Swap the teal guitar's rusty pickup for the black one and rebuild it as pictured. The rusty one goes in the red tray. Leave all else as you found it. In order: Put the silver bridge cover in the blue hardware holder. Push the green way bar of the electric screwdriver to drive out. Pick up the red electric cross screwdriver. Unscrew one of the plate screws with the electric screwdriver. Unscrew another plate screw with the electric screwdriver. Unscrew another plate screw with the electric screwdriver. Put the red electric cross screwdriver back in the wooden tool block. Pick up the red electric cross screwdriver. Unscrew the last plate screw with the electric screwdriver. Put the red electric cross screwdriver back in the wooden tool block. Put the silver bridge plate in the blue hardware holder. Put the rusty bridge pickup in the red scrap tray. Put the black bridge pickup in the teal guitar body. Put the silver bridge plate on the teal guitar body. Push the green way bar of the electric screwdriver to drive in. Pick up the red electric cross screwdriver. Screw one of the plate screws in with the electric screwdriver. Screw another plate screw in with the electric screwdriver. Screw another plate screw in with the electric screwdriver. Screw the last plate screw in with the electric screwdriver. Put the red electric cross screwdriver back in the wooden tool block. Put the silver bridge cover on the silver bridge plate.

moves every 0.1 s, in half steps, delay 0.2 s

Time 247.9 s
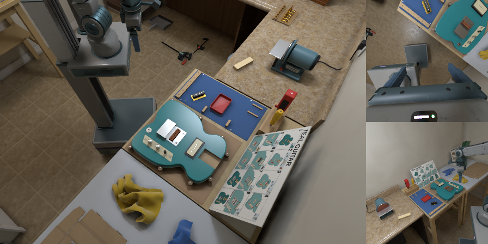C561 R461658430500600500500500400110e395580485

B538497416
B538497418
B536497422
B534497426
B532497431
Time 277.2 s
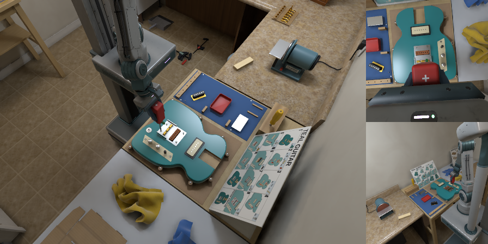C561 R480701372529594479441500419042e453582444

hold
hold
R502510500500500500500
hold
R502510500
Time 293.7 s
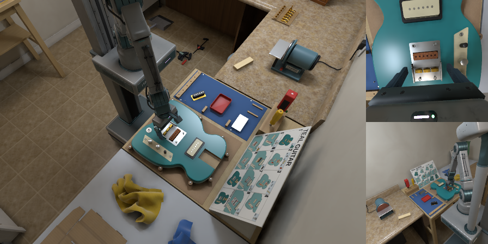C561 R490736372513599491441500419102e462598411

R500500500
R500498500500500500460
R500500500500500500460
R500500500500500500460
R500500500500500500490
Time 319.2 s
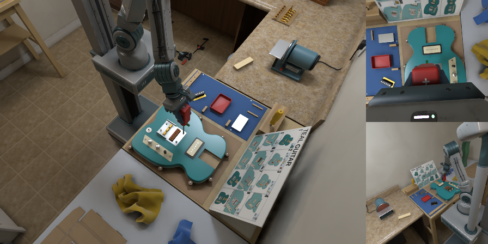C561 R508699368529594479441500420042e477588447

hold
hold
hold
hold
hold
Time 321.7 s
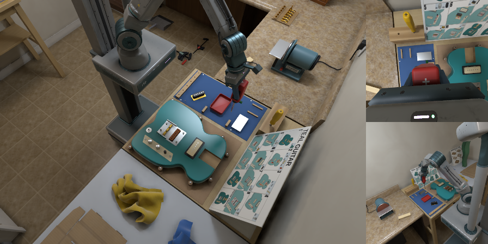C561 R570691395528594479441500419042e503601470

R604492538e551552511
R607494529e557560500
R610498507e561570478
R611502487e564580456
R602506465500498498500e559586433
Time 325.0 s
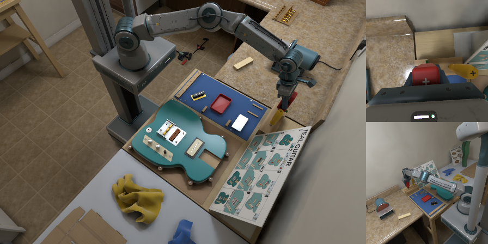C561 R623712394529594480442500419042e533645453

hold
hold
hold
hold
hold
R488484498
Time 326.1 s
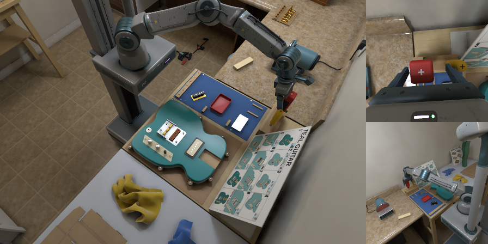C561 R615709394529594481443501418100e529634459

R384518474503500505500
R388520481503502505500
R389518485503500505500
R391518483503500506500
R390518481503500506500
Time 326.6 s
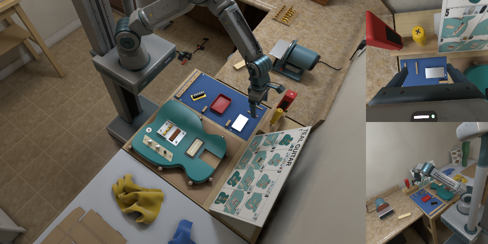C561 R585714388525595483442501419102e519618459

R391520483503500505500e466464481
R390518481503500505500
R390518481503500505500
R390518481503502505500
R390518481503502505500
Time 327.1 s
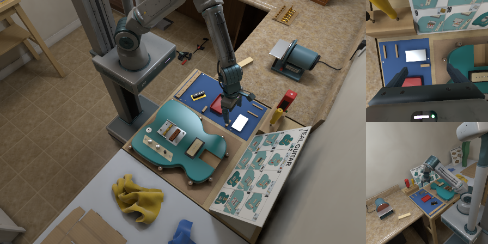C561 R556719383521597485442500418102e509607453

R390518481503500505500
R390518481501500504500
R390518481501500504500e469484463
R390518481503500505500e469488461
R390518481503500506500
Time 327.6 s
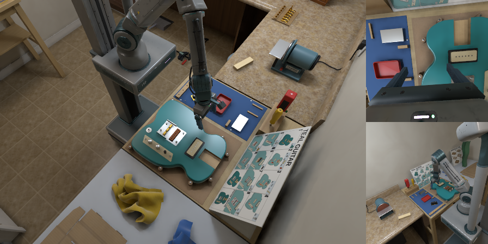C561 R527723379518598487442500419102e499601443

R390518479503500505500
R394516482503500505500
R401516483
R425512488501500504500
R447508491
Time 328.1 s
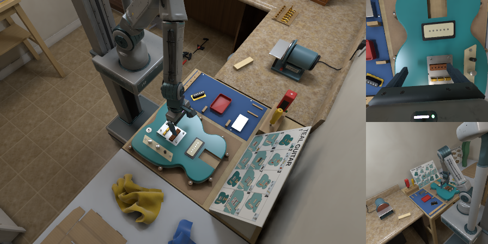C561 R499728374514598490442500419102e489599430

R472504496
hold
R500500500
hold
hold
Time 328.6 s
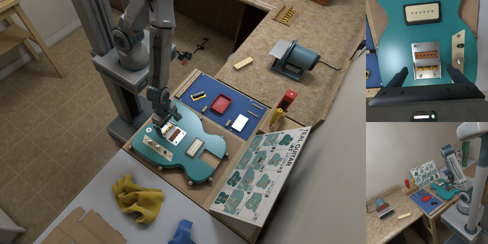C561 R489729372513599491442500419102e486599427

hold
hold
R500516500
R500532500
R500538500
R500532500
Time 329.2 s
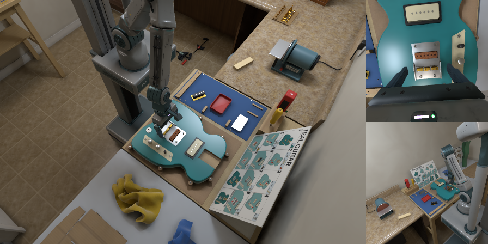C561 R489732372513599491442500419102e487600425

R500518500e508512487
hold
hold
R500500500500500500460
R500500500500500500460
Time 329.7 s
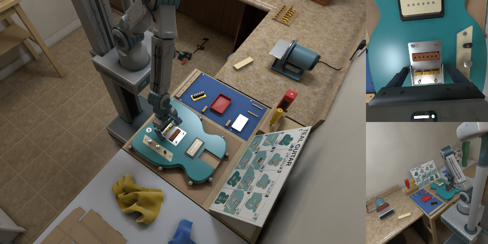C561 R489737372513599491442500419102e488603422

R500500500500500500460
R500500500500500500490
R500500500500500500490
R500500500500500500490
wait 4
R500492500
R500484500
R500480500
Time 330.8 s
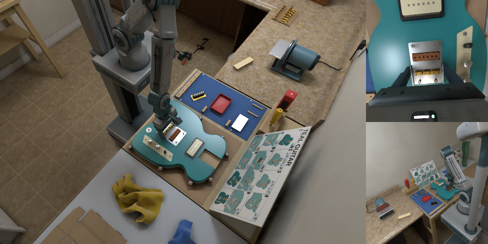C561 R489737372513599491442500419083e488602422

R500484502
R500490500
hold
hold
hold
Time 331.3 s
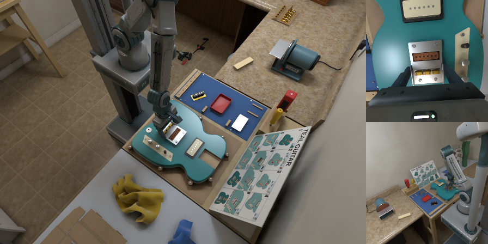C561 R489734372513599490442500419083e487601424

hold
hold
hold
R500492502
R500486502
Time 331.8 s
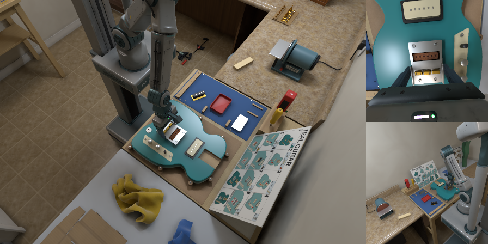C561 R489734372513599491442500419083e487601424

R500488500
hold
hold
hold
hold
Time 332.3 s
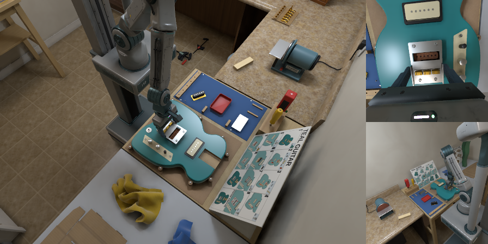C561 R490732372513599491442500419083e487600426

R502476502
R511454506
R542452518
R575468530
R596486535e541506554
R602498538
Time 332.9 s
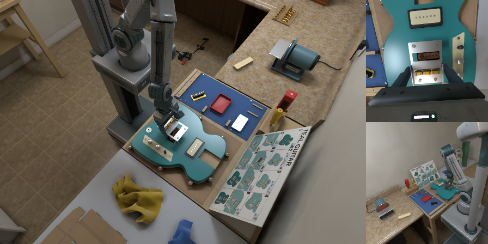C561 R495724375513599491442500419083e488596435

R606506541502500500500
R606506539
R604506538
R604506540500500500500
R604508540e550534547
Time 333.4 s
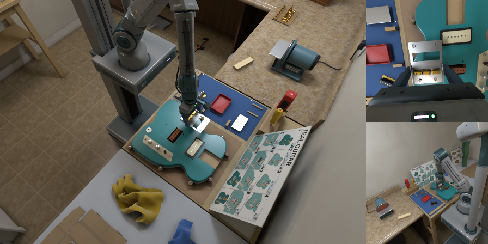C561 R522725384512599491442500419083e501601447

R604508538
R604508538
R604508538500500500500
R604508540
R604508540
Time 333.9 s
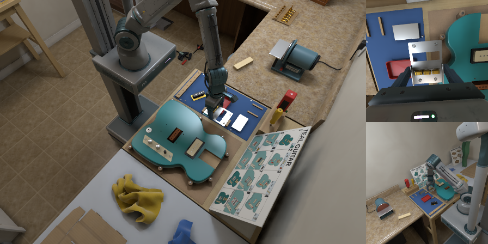C561 R550727395512599491441500419083e513611459

R604508538e542550534
R604506538
R604506540
R600508538500500500500
R585514532
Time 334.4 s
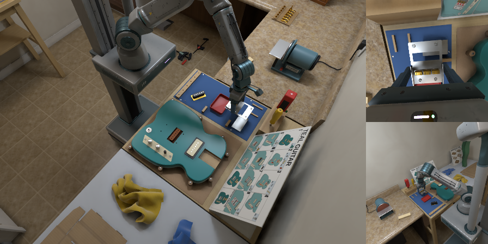C561 R577729405511599492441500419083e524624467

R566522523
R541532514
R521538507
R508542503e514532500
R502542500
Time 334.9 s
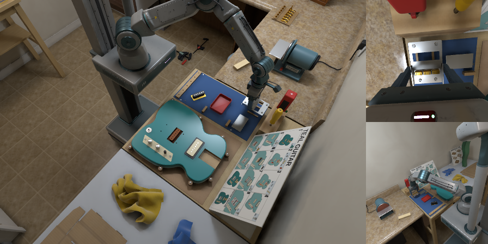C561 R595736412511599492441500419083e530636467

R500540500
R500534500
R498520500
hold
hold
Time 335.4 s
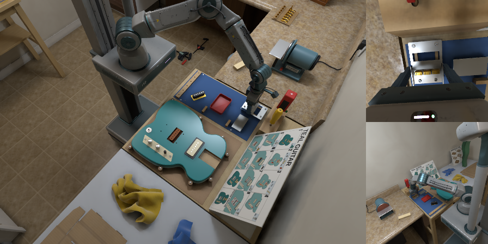C561 R596746412511599492441500419083e532642467

R498502500
R498502500500500500519
hold
hold
hold
hold
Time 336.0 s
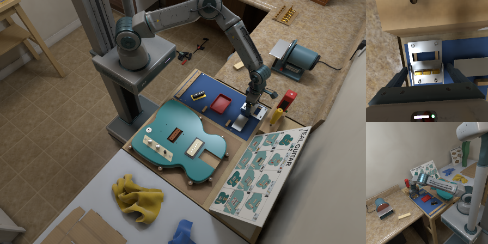C561 R596746412512599491441500419102e532642467

hold
R496476497
R489454494502500502484
R460446482
R430458468502500502500
R407472457502500502500e472442486
R399484454501500504500
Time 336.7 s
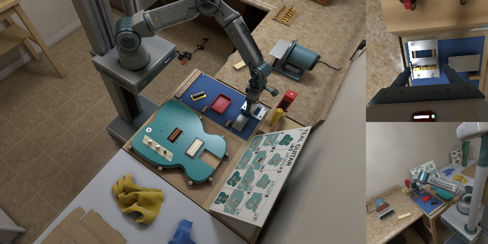C561 R590738409511599492441500419086e528632466

R397490456503500505500
R397490456503500505500
R396490452
R397490454501500504500e470466466
R399490456503500505500e472470466
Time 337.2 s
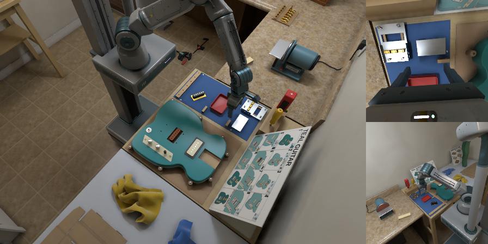C561 R564734398508600494442500419086e520619458

R397490456503500505500e471472462
R395490454501500504500e469472458
R397490454501500504500e469476458
R399492454503500505500e470480456
R397494454e470484454
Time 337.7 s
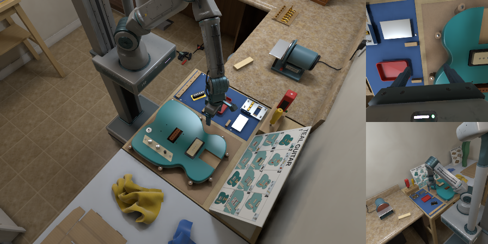C561 R536731386505600496442500419086e512611447

R395496454501500504500
R397498454501502504500
R401502456503500505500
R409502459
R428502468502500502500
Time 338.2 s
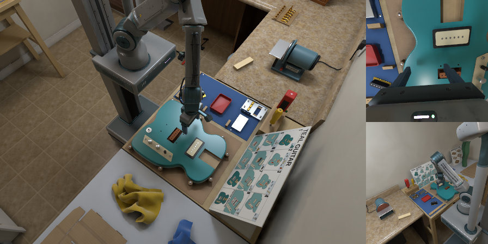C561 R510730374502600499441500419086e503608434

R450500479
R475500489
R492500497500500502500
hold
hold
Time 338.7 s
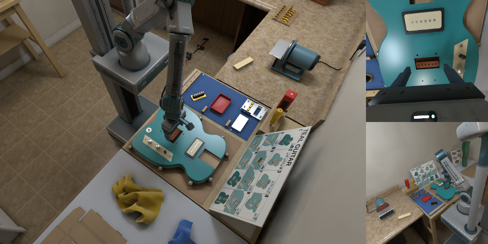C561 R495730368501600500442500419086e499607428

hold
hold
hold
R500516498
R500532498e514522484
R500538498
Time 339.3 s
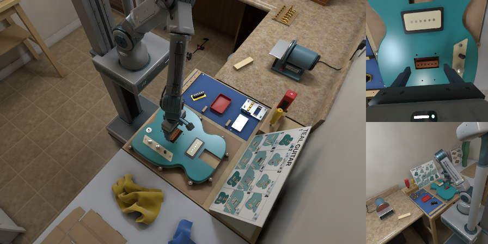C561 R496731368500600500442500419086e500608428

R500532498
R500518500
hold
hold
R500500500500500500460
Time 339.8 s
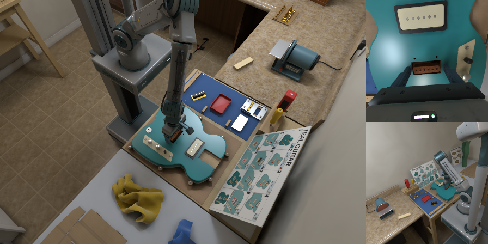C561 R496738367500600500442500419086e502612424

R500500500500500500460
R500500500500500500460
R498500500500500500490
R498500500500500500490
R498500500500500500490
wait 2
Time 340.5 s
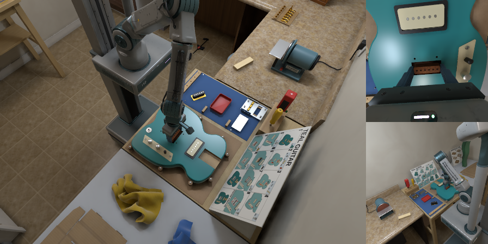C561 R496738368500600500442500419067e502612424

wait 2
R500482500
R500464500
R500452500
R503454505
R516458512
R529466526
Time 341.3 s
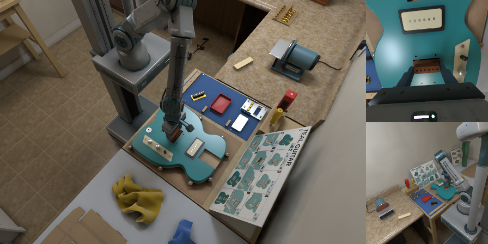C561 R496731368500600500442500419067e500607429

R551480543e513490550
R571496560e524498558
R583504570e528502560
R587508574
R587510574
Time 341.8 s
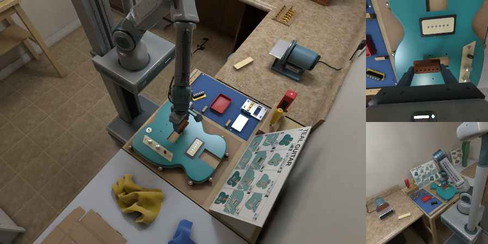C561 R508725378500600500442500419067e503605442

R587510574
R587510574e526514558
R587512574e526518560
R587514574e527522556
R587514574e525524554
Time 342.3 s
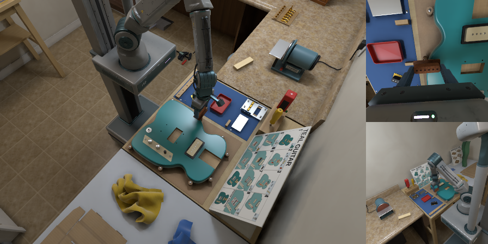C561 R531728397500600499442499419067e510607458

R583516572e526526550
R576520567e524530544
R554524546
R531526526
R513518510
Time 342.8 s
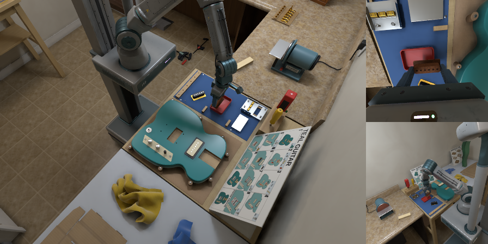C561 R552733416500600499442500419067e517615470

hold
R500500498500498500500
hold
hold
R498498500
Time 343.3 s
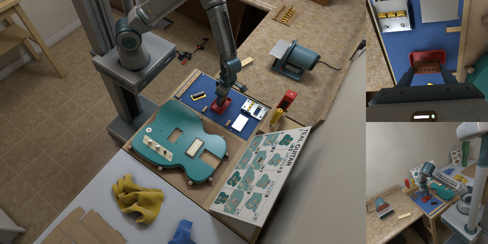C561 R555736418500600500442500418067e518616470

hold
hold
R501512496
R501526492500502500500
R501532492
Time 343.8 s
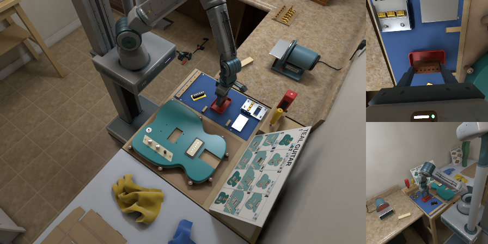C561 R555737418500600500442500418067e518617470

R502530498
R500528502
R500522500
R500512500
R500508500
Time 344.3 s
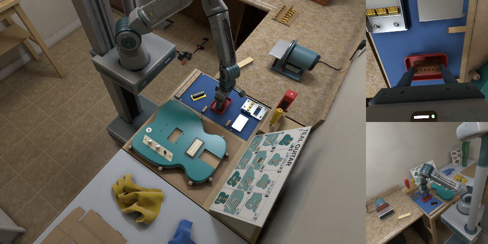C561 R555744417500600500442500419067e521621467

hold
hold
R500504500
R500502500500500500510
R500500500500500500509
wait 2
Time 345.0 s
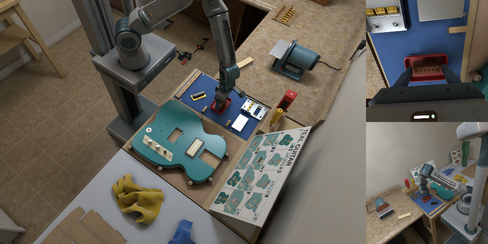C561 R555744417500600500442500419076e522621467

hold
hold
R494478503500502500500
R485456506500506500512e479472519
R461460519500518500500e470464526
R439480532500532500500e468464528
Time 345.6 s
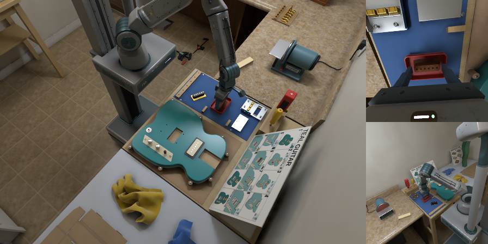C561 R554740417500600500440500420076e519618469

R426494540502538500500e468466528
R422498542502540500500
R422502542500538500500
R428502539500536500500
R441502530500530502500
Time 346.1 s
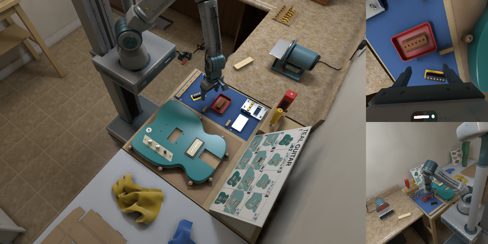C561 R536737427501600500418500443088e511609475

R459500521500522502500
R481500509
R494500503
R498502502502500500500
hold
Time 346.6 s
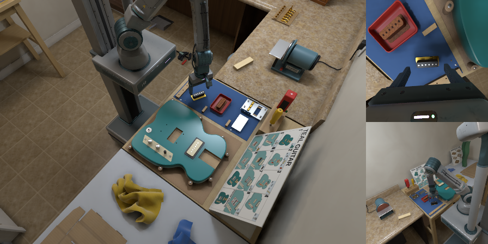C561 R526737432500600499410500457088e507605477

R500500500
hold
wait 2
R500516498
R500530498e523520493
R500536498500502500500
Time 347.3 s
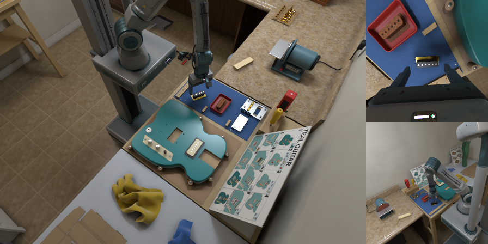C561 R526739432500600500410500457088e507606476

R500530498
R500518498
hold
hold
R500498502500500500460
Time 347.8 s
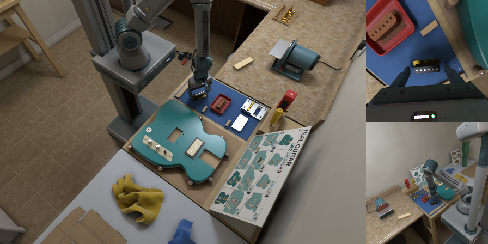C561 R526745432500600500409500458088e512610474

R500500500500500500460
R500500500500500500460
R500500500500500500490
R500500500500500500490
R500500500500500500490
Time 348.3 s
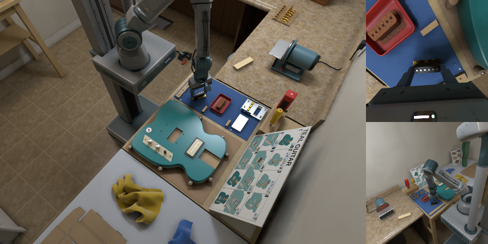C561 R526745432500600500409500458067e512610474

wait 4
R500478500
R497454495
R489436480500496500500
R479432459500490500500
R469446431500484500500
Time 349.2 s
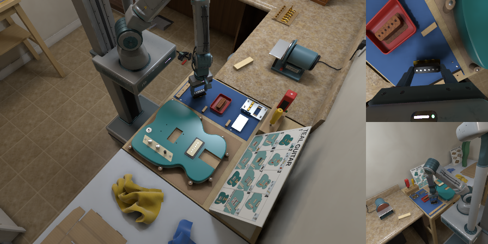C561 R526737430500600500410500457067e507605476

R457466413500480500500e487484448
R455482403500480500500
R455486403498478502500
R455488403498478502500
R455488403500478500500
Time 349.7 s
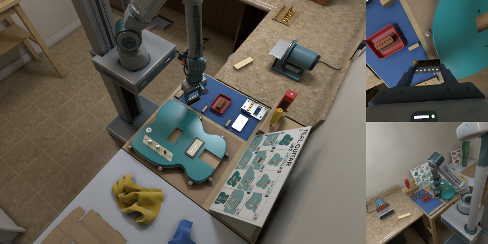C561 R515728409500600500418500442067e502600462

R455490403500478500500e495506431
R455490403498478500500e497510433
R454492405498478500500e495512433
R454494405500478500500
R457502412500480500500
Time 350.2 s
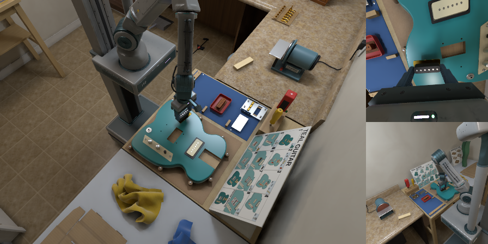C561 R503725384500600500432500427067e501602443

R464512424498484500500
R478526453498490500500
R491532481
R499522496500498500500
hold
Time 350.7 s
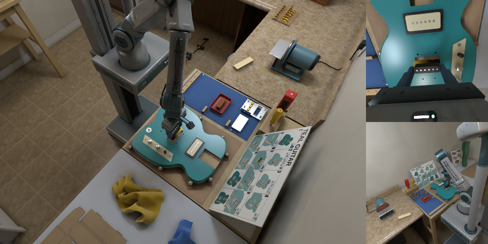C561 R496730368500600500441500419067e499607428

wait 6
R500500500
hold
hold
R500510500
R500522500
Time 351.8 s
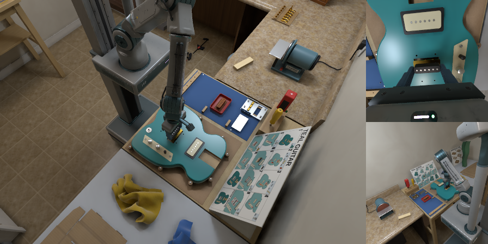C561 R496731368500600500442500419067e500608428

R500522500
R500516500
R500508502
hold
hold
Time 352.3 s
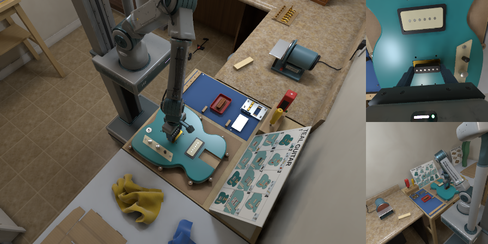C561 R496735368500600500442500419067e501610425

hold
R500510500e508510499
R500520500
R500516500
hold
hold
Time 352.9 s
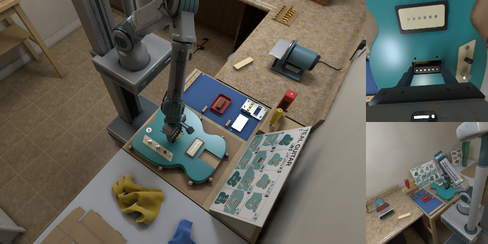C561 R496738368500600500442500419067e502612424

R500502500500500500517
hold
hold
hold
hold
